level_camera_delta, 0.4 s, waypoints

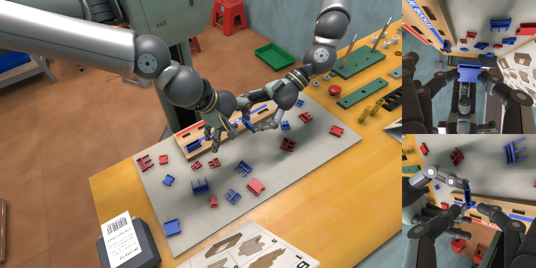R 47 473 382, 50 83 27, -75 56 -35, 22, tips 0 -21 144, 23 102 129, 0 19 146, -23 103 129. L 84 507 398, -75 55 -36, 46 3 -89, 29, tips 0 24 144, 23 -78 145, 0 -22 146, -23 -82 144. Base. Camera 646, -10 80 59, 99 12 0

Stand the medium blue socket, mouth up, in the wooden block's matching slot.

R504503500498496497499t500499500i500500500m500500500r500500500 L495502501498500504485t500487495i500500500m500521492r500500500 B500500500
